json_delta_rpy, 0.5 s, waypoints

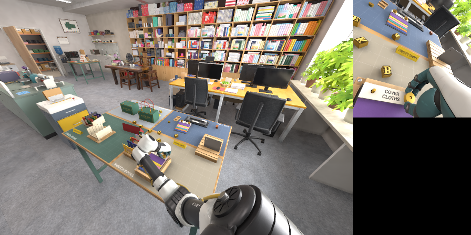R 483 -385 77, 0 0 -100, -6 -100 0, 15, tips 13 31 124, 24 59 126, 6 62 125, -10 43 56, -22 42 51. Base. Head -46 32. Camera 57 -68 712, 59 -60 -54, -72 -70 0

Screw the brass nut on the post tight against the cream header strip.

{"arm": {"position": {"x": -0.6, "y": -0.1, "z": 0.3}, "rotation": {"roll": -0.1, "pitch": 0.2, "yaw": -6.9}, "grip": 0.00, "thumb": {"thumb_x": 4.3, "thumb_y": 10.6, "thumb_z": -3.0}, "index": {"index_x": -1.3, "index_y": -7.1, "index_z": -2.0}, "middle": {"middle_x": 0.0, "middle_y": -4.7, "middle_z": -1.8}, "ring": {"ring_x": -0.1, "ring_y": 0.2, "ring_z": -0.3}, "little": {"little_x": 0.4, "little_y": 0.0, "little_z": 0.0}}, "base": {"forward": 0.0, "left": 0.1, "turn_left": 0.0}, "head": {"pan": 0.1, "tilt": 0.0}}
